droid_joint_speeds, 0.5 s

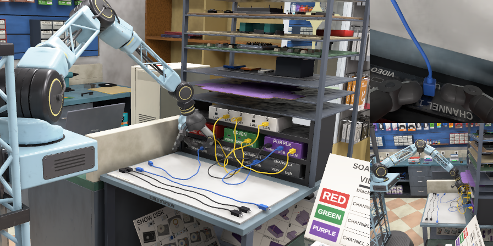R joints -40 63 -39 83 -126 -25 56, 919 195 59, 42 -6 -90, -20 97 -15, 22, tips 0 -23 157, 30 118 163, 0 22 160, -30 124 158. Torso joints 629. Base. Camera -444 -998 579, 71 67 -23, 69 -72 3

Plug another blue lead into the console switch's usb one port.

[0.29, -0.21, 0.50, 0.22, 0.25, 0.51, -0.50, 0.85, 0.000, 0.000, 0.000, 0.000, 0.008, -0.006, 0.000, 0.000, 0.000, 0.000, 0.000, 0.000, -0.001, 0.000, 0.000, 0.000]
